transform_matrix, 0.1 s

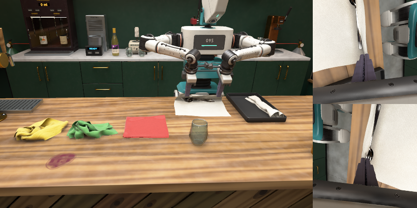R 405 -173 977, -38 0 -93, 93 -1 -38, 2. L 410 13 972, -37 0 -93, -93 0 37, 2. Base. Camera 1650 -411 1463, -91 4 -40, 4 100 1
right matrix: 0.009 0.927 -0.375 0.405 1.000 -0.009 0.002 -0.173 -0.002 -0.375 -0.927 0.977; gripper: 0.002
left matrix: -0.004 -0.929 -0.370 0.410 -1.000 0.002 0.005 0.013 -0.004 0.370 -0.929 0.972; gripper: 0.002
base: 0.000 0.000 0.000

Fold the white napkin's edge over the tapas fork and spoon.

right matrix: 0.009 0.914 -0.407 0.417 1.000 -0.012 -0.005 -0.173 -0.009 -0.407 -0.914 0.974; gripper: 0.000
left matrix: -0.004 -0.915 -0.403 0.420 -1.000 0.002 0.006 0.013 -0.005 0.403 -0.915 0.969
